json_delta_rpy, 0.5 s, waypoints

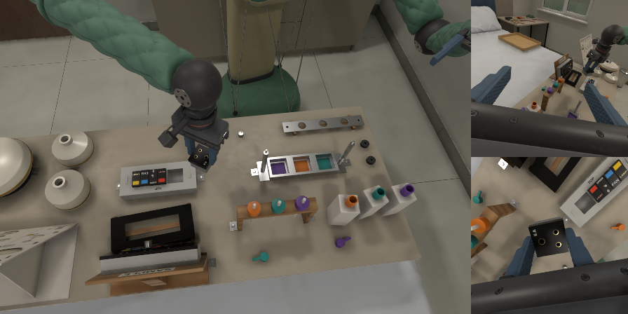R 761 -483 228, 10 -9 -99, -72 -70 -1, 47. L 870 8 428, 32 -93 -18, -95 -32 -5, 110. Camera 1105 -517 835, -45 15 -88, 32 95 0

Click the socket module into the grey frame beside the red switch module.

{"right": {"position": {"x": -52.7, "y": -71.4, "z": -67.5}, "rotation": {"roll": 0.3, "pitch": 0.4, "yaw": -34.2}, "grip": 0.33}, "left": {"position": {"x": 0.0, "y": -0.1, "z": -0.4}}}
